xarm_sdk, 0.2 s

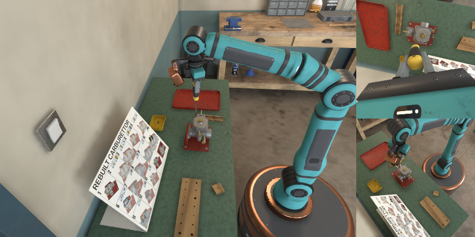R 620 80 327, 3 -13 -99, -62 78 -12, 31. Camera 338 846 871, 33 -67 -66, -91 -41 -4
arm.set_servo_cartesian([619.6, 80.2, 327.1, -173.2, -3.2, -141.7])
arm.set_gripper_position(239)

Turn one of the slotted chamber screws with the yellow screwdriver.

arm.set_servo_cartesian([621.7, 78.5, 306.3, -172.9, -3.5, -140.5])
arm.set_gripper_position(168)
